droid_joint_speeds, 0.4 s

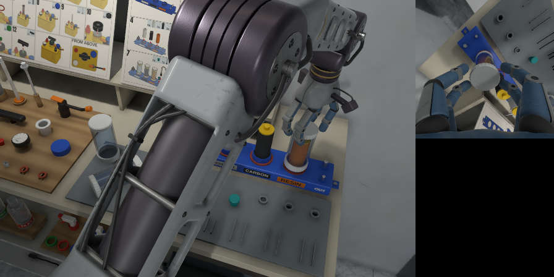R joints 17 43 74 1 64 -162, 929 -198 169, -1 1 -100, -82 58 1, 56, tips 18 -36 146, 18 36 147, -18 36 147, -18 -36 146. Torso joints 392. Camera 287 -162 748, 66 21 -72, 32 -95 2

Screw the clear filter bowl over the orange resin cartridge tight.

[0.00, 0.00, 0.00, 0.00, 0.00, 0.05, 0.64, 0.000, 0.014, 0.000, 0.000, -0.012, 0.000, 0.000, -0.013, 0.000, 0.000, 0.013, 0.000, 0.000]
